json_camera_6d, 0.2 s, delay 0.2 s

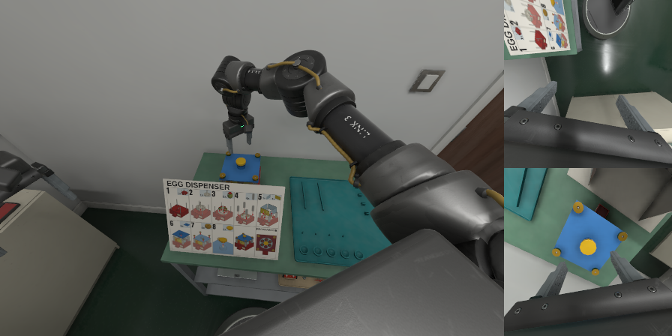R -48 -91 746, 0 68 73, -78 46 -42, 80. L -403 95 343, 0 69 73, -39 67 -63, 110. Base. Camera 754, 0 -69 -73
{"right": {"position": [-0.048, -0.091, 0.746], "rotation": [0.624, 0.570, -0.534, -0.781, 0.457, -0.425], "gripper": 0.080}, "left": {"position": [-0.403, 0.095, 0.343], "rotation": [0.922, 0.281, -0.266, -0.387, 0.669, -0.635], "gripper": 0.110}, "base": [0.000, 0.000, 0.000]}

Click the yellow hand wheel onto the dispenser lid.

{"right": {"position": [-0.049, -0.093, 0.744], "rotation": [0.624, 0.568, -0.537, -0.781, 0.456, -0.426], "gripper": 0.080}, "left": {"position": [-0.403, 0.094, 0.344], "rotation": [0.922, 0.281, -0.266, -0.387, 0.669, -0.635], "gripper": 0.110}, "base": [0.000, 0.000, 0.000]}
